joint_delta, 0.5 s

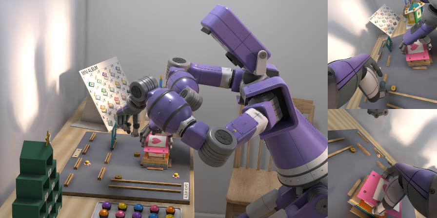R joints 130 5 -98 113 58 -101 104, 449 72 91, 4 -16 -99, 100 0 4, 84, tips 14 -2 124, 24 98 125, 6 97 125, -10 43 56. L joints 99 59 -40 97 95 -86 -21, 533 253 183, -1 0 -100, -58 82 1, 6, tips 17 -32 106, 18 -63 108, 7 -43 74, -10 -40 66. Torso joints 329. Base. Camera 365 1854 763, 4 -96 -28, -100 -5 6

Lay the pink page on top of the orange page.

R473513488509470523519485t501513501i500493501m500495500r500499501 L500500500500500500501501t500500500i500500500m500500499r500500500 B500500500
